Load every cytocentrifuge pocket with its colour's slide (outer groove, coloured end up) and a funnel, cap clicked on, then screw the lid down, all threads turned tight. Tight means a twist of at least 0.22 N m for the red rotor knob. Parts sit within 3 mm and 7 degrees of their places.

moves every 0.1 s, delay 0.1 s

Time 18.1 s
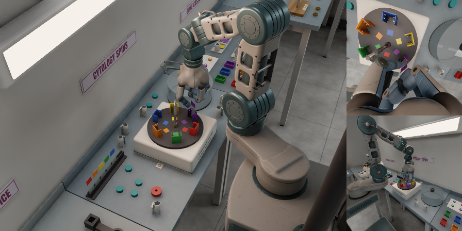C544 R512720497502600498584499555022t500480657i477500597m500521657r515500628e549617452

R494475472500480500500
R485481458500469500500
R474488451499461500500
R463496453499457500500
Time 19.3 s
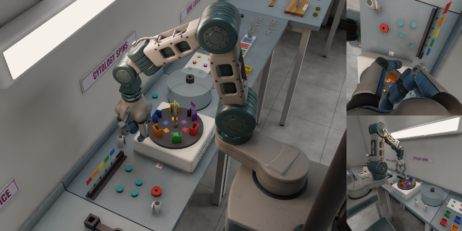C544 R465724462502600500447501585022t500480657i477500597m500521657r515500628e523619448

R450526498500465502500
R466516500500477502500
R482508501500488501500
R493502502500495501500
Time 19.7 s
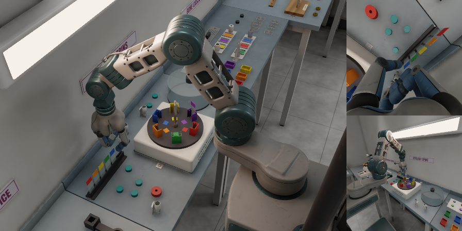C544 R444735460501600500412501547022t500480657i477500597m500521657r515500628e502628449

hold
hold
hold
R500501500
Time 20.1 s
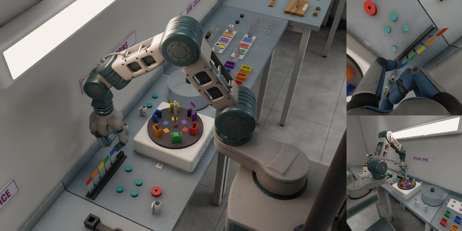C544 R443736460501600500410501544022t500480657i477500597m500521657r515500628e501629450

hold
R500500500
hold
R500500500
R500504500
R500509500500501501500
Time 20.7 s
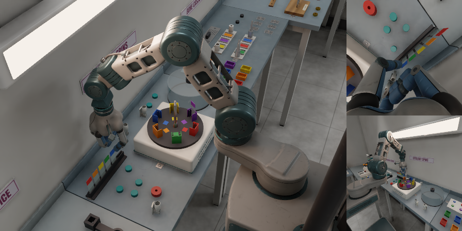C544 R443736460501600500410500545022t500480657i477500597m500521657r515500628e501629450

R501513500
R501515501
R500513500
R500510500
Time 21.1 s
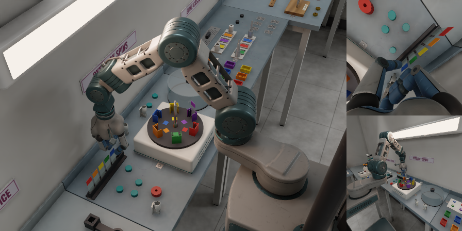C544 R443741460500600500411500545022t500480657i477500597m500521657r515500628e499631450

R499505500
hold
R500500500
hold
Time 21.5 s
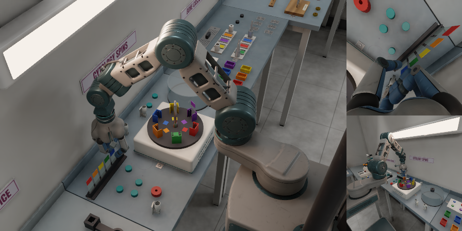C544 R443743460500600500411500545022t500480657i477500597m500521657r515500628e498632450

Rt500511500m500491500
Rt500512499
Rm500491500
Rm500493499
Rm500495499
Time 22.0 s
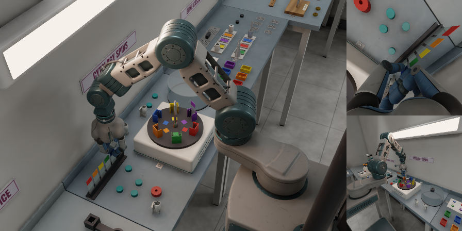C544 R443743460500600500411500545003t500491657i477500597m500513657r515500628e498632450

hold
Rt500501500m500496498
Rt500502500m500494497
Rt500503500m500493496
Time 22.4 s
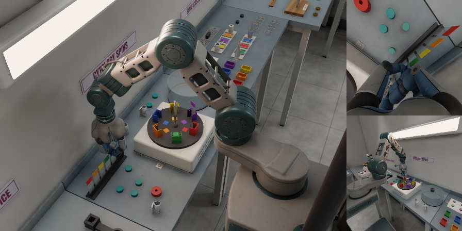C544 R443743460500600500411500545000t500491657i477500597m500509657r515500628e498632450

Rm500492496
Rt500504499m500491495
Rt500504498
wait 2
R500497500
R500492500
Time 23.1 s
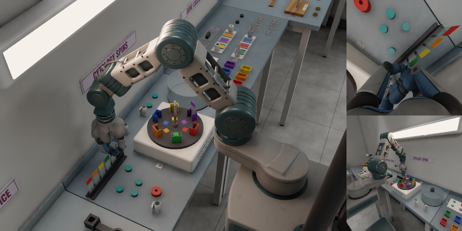C544 R443743460500600500411500545000t500492657i477500597m500508657r515500628e498632450

R500481500
R501470501
R507460503
R515455508
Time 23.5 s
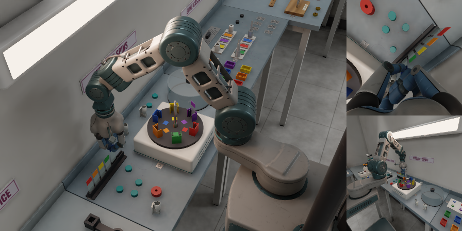C544 R443736460499600500411499545000t500492657i477500597m500508657r515500628e501629450

R527453518
R536454529e546485511
R539460539e543489515
R537468546
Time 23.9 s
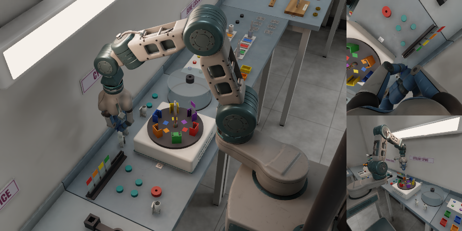C544 R453717467499600500411499545000t500492657i477500597m500508657r515500628e518622451

R534480549
R534491548
R536503539
R537510528
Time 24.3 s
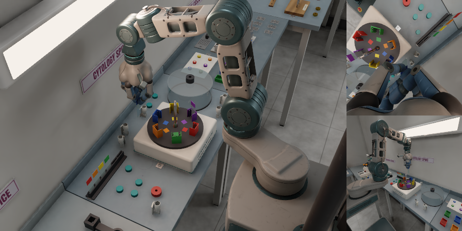C544 R468707487499600500411499545000t500492657i477500597m500508657r515500628e531619458

R527511515
R515509507
R505506502
hold
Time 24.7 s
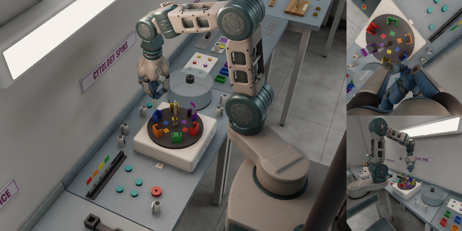C544 R479711495499600500411499545000t500492657i477500597m500508657r515500628e537619461

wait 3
R500500500
hold
hold
R498503500501500499500
R497506500502501498500
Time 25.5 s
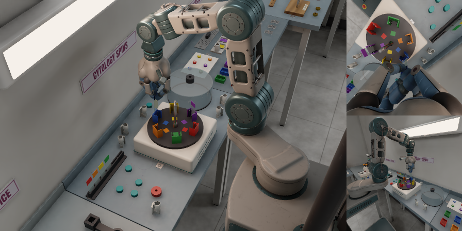C544 R480712495500600500411500545000t500492657i477500597m500508657r515500628e537619461

R497509499
R499510499
R500512500
R500515500
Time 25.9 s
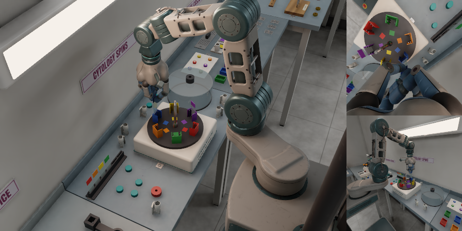C544 R479715495502600502411500546000t500492657i477500597m500508657r515500628e534619461

R500516500
R500515500
R500511500
R500508500
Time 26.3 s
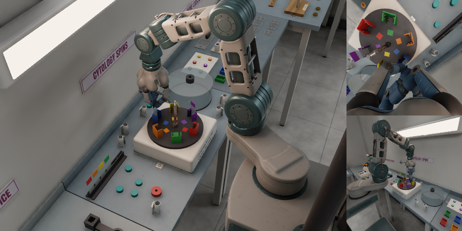C544 R479721495502600502411500546000t500492657i477500597m500508657r515500628e532620462

R500504500
hold
Rt500499499m500499500
Rt500499498
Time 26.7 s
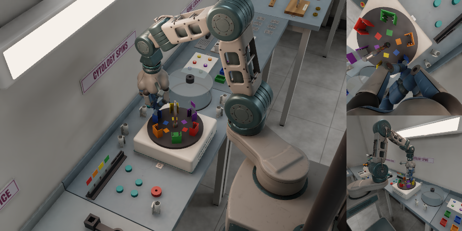C544 R479723495501600502411500546000t500492657i477500597m500508656r515500628e531621463

Rt500488499m500509500
Rt500487498m500509500
Rt500485499m500509500
Rt500495501m500508500
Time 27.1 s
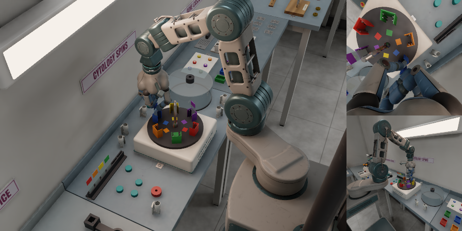C544 R479724495501600502411500546012t500483656i477500597m500513656r515500628e531621463

Rt500501503m500504501
Rt500504502
hold
hold
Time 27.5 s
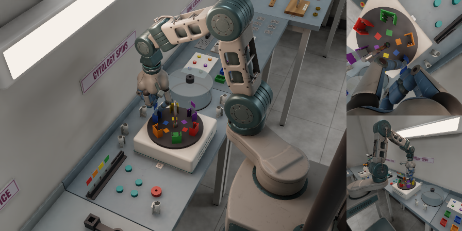C544 R479724495501600502411500546022t500479658i477500597m500520657r515500628e531621463

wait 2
R498501496
R494502489
R482505477
R469508465
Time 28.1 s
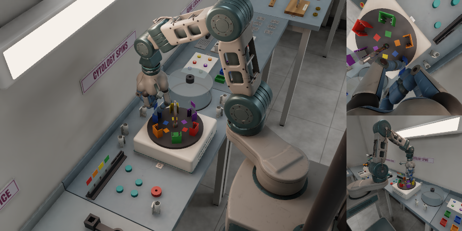C544 R478724494501600502411500546021t500480657i477500597m500520658r515500628e530621462

R457512457499499501500
R451515453
R450517451
R451517450
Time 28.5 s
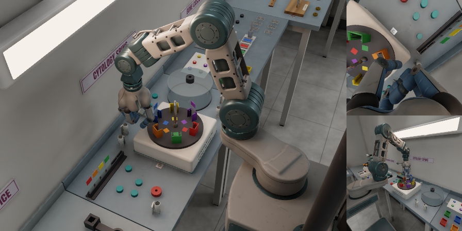C544 R464728479501600501411500546021t500480657i477500597m500520658r515500628e517623456

R456514453499499501500
R463511460
R475506473
R487502486
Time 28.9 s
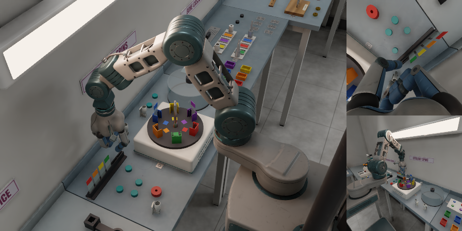C544 R444735458501600501411500545021t500480657i477500597m500520658r515500628e501629448

R495500496
R499500499
hold
hold
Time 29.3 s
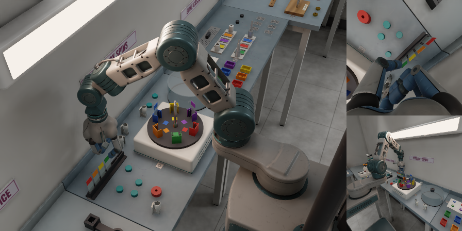C544 R439736453500600500411500545021t500480657i477500597m500520658r515500628e498630446

hold
R500505501
R500510500
R500514500
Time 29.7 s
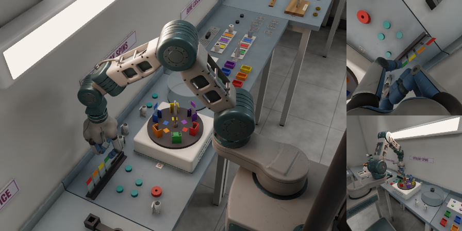C544 R439736453500600500411500545021t500480657i477500597m500520658r515500628e498630446

R500515500
R500513500
R500510500
hold
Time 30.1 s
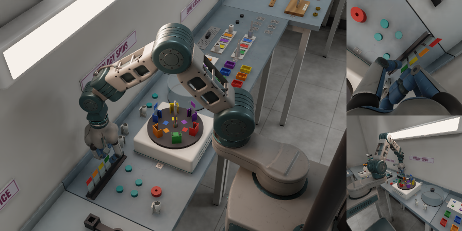C544 R439742453500600500411500545021t500480657i477500597m500520658r515500628e495632446

hold
hold
R500500500500501500500
hold
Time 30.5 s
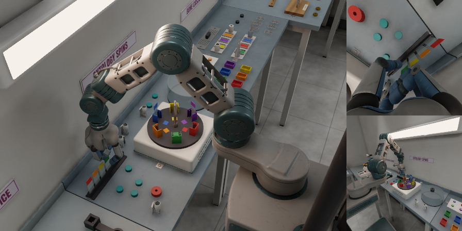C544 R439744453500600500411500545021t500480657i477500597m500520658r515500628e495633446

hold
Rt500511500m500491500
Rt500512499
Rm500490499
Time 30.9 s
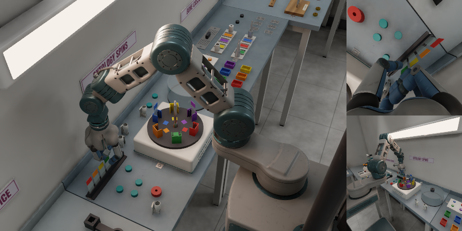C544 R439744453500600500411500546012t500485658i477500597m500516658r515500628e495633446

Rm500493498
hold
Rt500501500m500496499
Rt500502500m500495498
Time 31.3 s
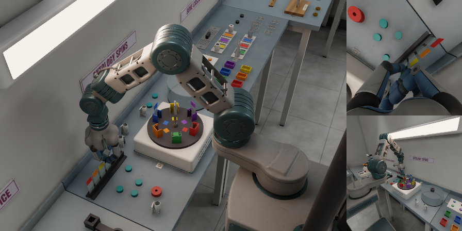C544 R439744453500600500411500545000t500491657i477500597m500509657r515500628e495633446

Rm500493497
Rt500503499m500493496
Rt500504498m500492496
Rm500492495
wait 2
R500497500
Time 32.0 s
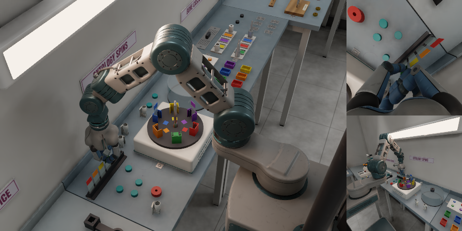C544 R439744453500600500411500545000t500492657i477500597m500508656r515500628e495633446

R500492500
R500481501
R501470501500499500500
R506460502500494500500
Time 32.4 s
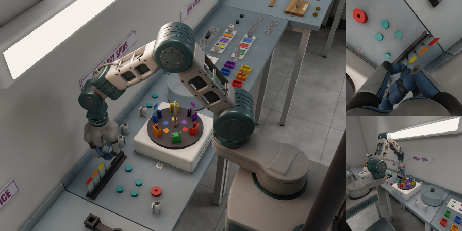C544 R439738453500600500411500545000t500492657i477500597m500508656r515500628e496631446

R512455503500487500500e529485504
R524454506500475500500
R535456510500464499500
R542463511500457499500
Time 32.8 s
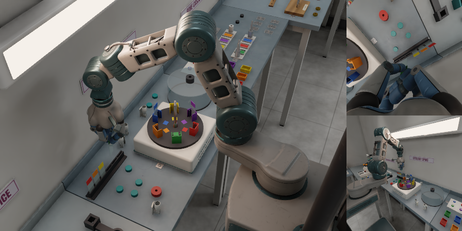C544 R446719455499600500402499520000t500492657i477500597m500508656r515500628e509624447

R544473511500454499500
R545485512500453499500
R545495512500453498500
R545499512500453498500
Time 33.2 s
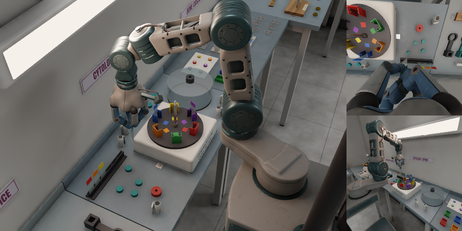C544 R465709460499600501410499456000t500492657i477500597m500508656r515500628e530619450

R545500512500454499500
R545500511499454499500
R544500511500454499500
R540501511500457499500
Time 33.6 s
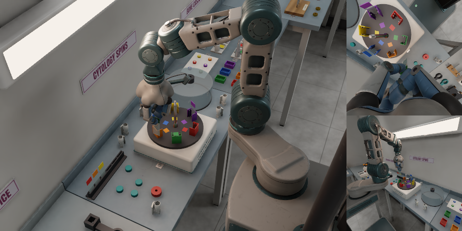C544 R484709465500600500458500409000t500492657i477500597m500508656r515500628e548617454

R535503509500463499500
R523505506500475499500
R512506503500486500500
R504505501
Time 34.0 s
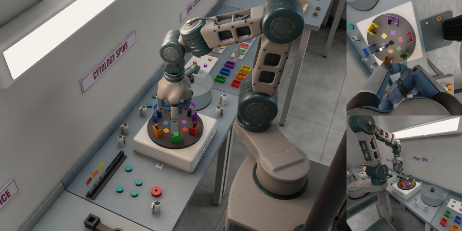C544 R496711468500600500503500400000t500492657i477500597m500508656r515500628e561617455

hold
R500501500
hold
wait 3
R503503500501500501500
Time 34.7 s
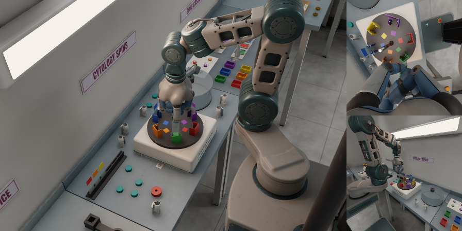C544 R497712468500600500505500400000t500492657i477500597m500508656r515500628e562617455

R505506500
R504510500501500501500
R502514500
R500516500
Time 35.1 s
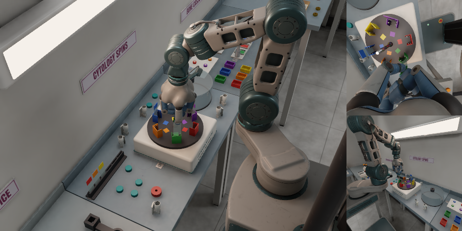C544 R498715468499600501505501400000t500492657i477500597m500508656r515500628e563618455

R500516500t500501499m500501501
R500512500t500502498e494499506
R501509499t500503497i499500502r505500495e497500506
Rt500505496r507500494e498500503
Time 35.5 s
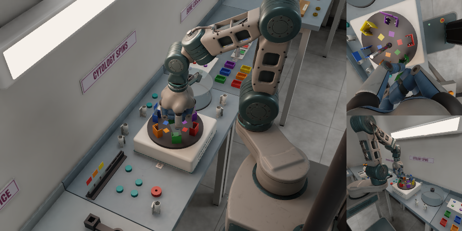C544 R498720468498600502505502400000t500490658i477500596m500507656r516500627e560617457

Rt500502499r504500496
R499500500t500499501r503500497
Rm500498499r502500498
Rm500498499
